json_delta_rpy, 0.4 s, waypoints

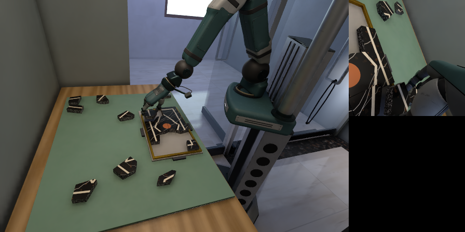R 477 219 66, 27 -18 -95, 63 77 3, 35, tips 15 11 124, 16 78 125, 6 45 63. Base. Camera 261 866 515, 13 -82 -56, -97 -23 11

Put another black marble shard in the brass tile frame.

{"arm": {"position": {"x": 0.5, "y": 0.0, "z": -12.7}, "rotation": {"roll": -0.3, "pitch": 0.7, "yaw": -0.1}, "grip": 0.21, "thumb": {"thumb_x": 0.8, "thumb_y": 11.5, "thumb_z": -0.9}, "index": {"index_x": 0.9, "index_y": -10.6, "index_z": -1.5}, "middle": {"middle_x": 0.0, "middle_y": -0.4, "middle_z": 0.2}}}
